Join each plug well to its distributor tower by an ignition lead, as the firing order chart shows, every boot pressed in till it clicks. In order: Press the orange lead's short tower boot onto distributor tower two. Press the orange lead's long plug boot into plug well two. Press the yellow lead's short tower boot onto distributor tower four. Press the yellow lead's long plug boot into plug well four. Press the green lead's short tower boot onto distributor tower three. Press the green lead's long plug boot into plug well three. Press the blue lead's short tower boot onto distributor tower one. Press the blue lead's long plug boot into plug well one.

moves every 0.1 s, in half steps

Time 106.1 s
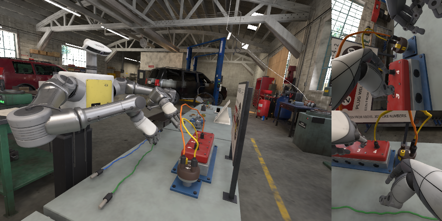C511 R487577453499579562585533459022t514524634i516578635m507547580r489544571e405541367 L523564473554584509470509595023t514477634i516422635m507453580r489456571e508530577

R507524609505494513500 L536476574492486518500
R506524607503494507500 L555486568492488518500
R504524608501494502500 L553498563491486521500
R504524606499494496500 L540508557489484522500
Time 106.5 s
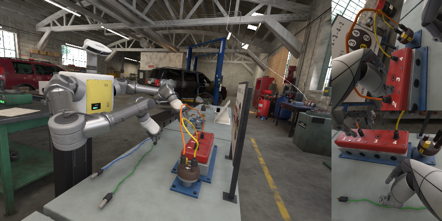C511 R489583477492577563585538464022t514524634i516578635m507547580r489544571e424548379 L532563487540591508459510591023t514477634i516422635m507453580r489456571e505527593

R502526607498492490500 L529512551488484524500
R500526608497492486500 L521514548486484525500
R500526608495492483500 L515514543486484525500
R500526608493492477500 L513512544488484524500
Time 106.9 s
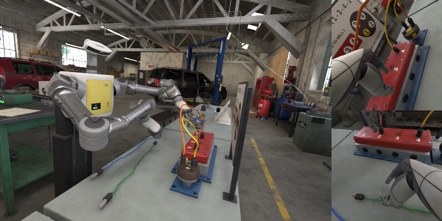C511 R489589500497580560591527469022t514524634i516578635m507547580r489544571e438554395 L537567497521598502446510584023t514477634i516422635m507453580r489456571e500528604

R499526606491492473500 L509512544488484524500
R500526601491492471500 L507510545488484524500e480494540
R498528587491492471500 L504506543488484524500e481486538
R498528570492494475500 L500500543488484524500
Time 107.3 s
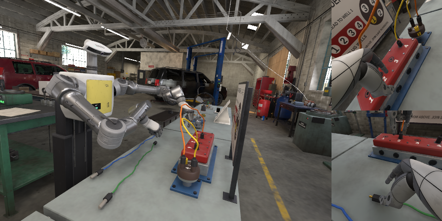C511 R490596521509583555596507473022t514524634i516578635m507547580r489544571e448560412 L538569507503600494435506576023t514477634i516422635m507453580r489456571e495526613

R496528549495496483500 L497496540489484522500
R496526527496496491500 L495492536492486518500
R494524513499498496500 L492492529495490515500
R497518503 L494492522496492510500
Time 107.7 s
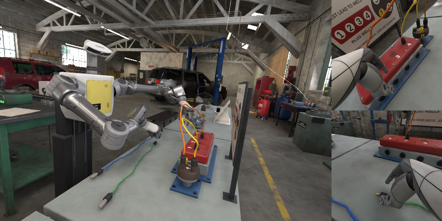C511 R490601527513584553597500475022t514524634i516578635m507547580r489544571e449564420 L536568514491599488428502569023t514477634i516422635m507453580r489456571e491523621

R497508499 L496494510496496506500
hold
hold
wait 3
R497500497 L497498497
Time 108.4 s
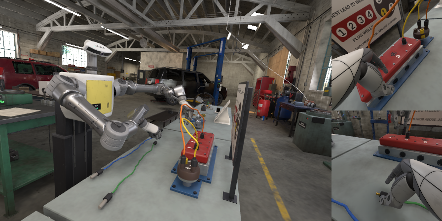C511 R490602527513584553597500475022t514524634i516578635m507547580r489544571e449564420 L536568515489598486427502568023t514477634i516422635m507453580r489456571e490522622

L496500495
R497498497
hold
hold
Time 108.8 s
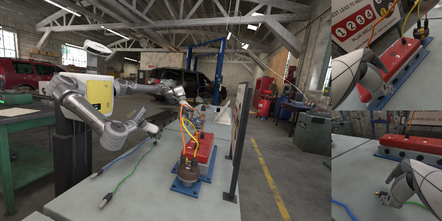C511 R490602527513584553597500475022t514524634i516578635m507547580r489544571e449565419 L536568515489598486427502568023t514477634i516422635m507453580r489456571e490523622

R497522497
R497546497502498499500
R499550496
R499538496501500497500
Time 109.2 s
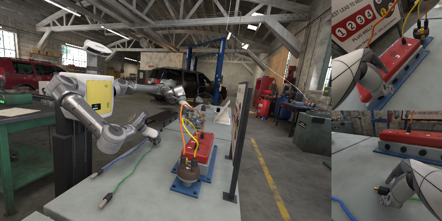C511 R490611526513583554597500476022t514524634i516578635m507547580r489544571e446568419 L536568515489599486427502568023t514477634i516422635m507453580r489456571e490523622

R497522497
hold
hold
Rt500502500i500497500
Rt500503500i500496500
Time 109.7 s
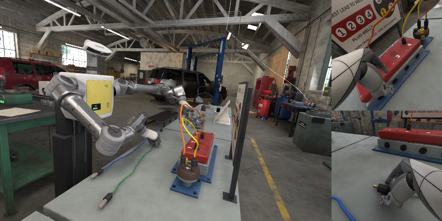C511 R489613526514583554597500476021t514525634i516576635m507547580r489544571e445570418 L536568515489598486427502568023t514477634i516422635m507453580r489456571e490523622

Ri500496500
Rt500503500i500496500
Rt500503500i500496500
Ri500496500
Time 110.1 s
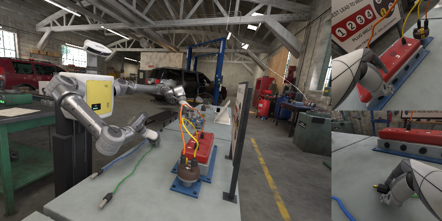C511 R490613526514583554597499476015t515528634i516572635m507547580r489544571e445570418 L536568515489598486427502568023t514477634i516422635m507453580r489456571e490523622

Rt500503500i500496500
Rt500503500i500496500
Rt500503500i500496500
Rt500503500i500495500
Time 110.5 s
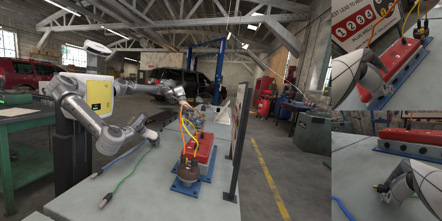C511 R490613526514583554597499476010t515531634i517568636m507547580r489544571e445570418 L536568515489598486427502568023t514477634i516422635m507453580r489456571e490523622

Rt501503500i500499500
Rt501510497i502489496m500500499r500500499
Rt502522493i504477491m500500496r500500497
Rt503531487i506469485
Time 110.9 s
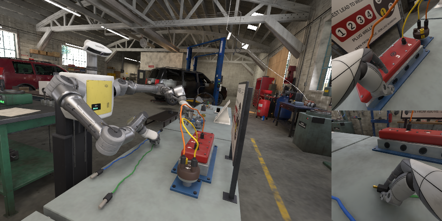C511 R490613526514583554597499476006t516534633i517564635m507547578r489544569e445570418 L536568515489598486427502568023t514477634i516422635m507453580r489456571e490523622

Rt503531487m500500497r500500497
Rt503531487m500500497r500500497
Rt502529488i505473487m500500497r500500497
Rt502528488m500500497r500500497
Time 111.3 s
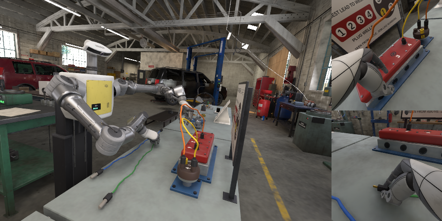C511 R490613526514583554597499476002t516537633i518562634m507548574r489544565e445570418 L536568515489599486427502568023t514477634i516422635m507453580r489456571e490523622

Rt502528488m500500497r500501497
Rt502528488m500500497r500501497
R498492501t502527489m500500497r500501497
R498482501498498501500t502528489m500500497r500501498
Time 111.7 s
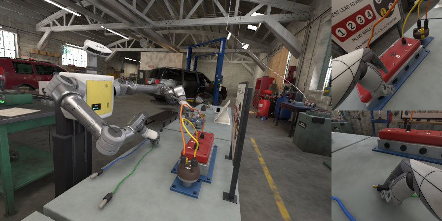C511 R490612526514583554597500476002t516537633i518562634m507548570r489545561e445570419 L536568515489599486427502568023t514477634i516422635m507453580r489456571e490523622

R499468503491496499500t502528488m500501497
R501454504481490497500t502527488r500501499
R503448503474484495500t502527488
R506450500470482495500t502527488
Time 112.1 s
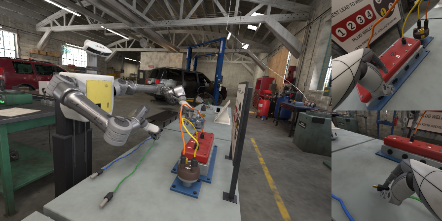C511 R490603527512590542599494485002t516537633i518562634m507549568r489546560e452560421 L536568515489599486427502568023t514477634i516422635m507453580r489456571e490523622

R510454492469482493500t502527488e534432515
R512458487469480493500t503527488
R513460480472478494500t503527488
R515460473474476495500t503527488
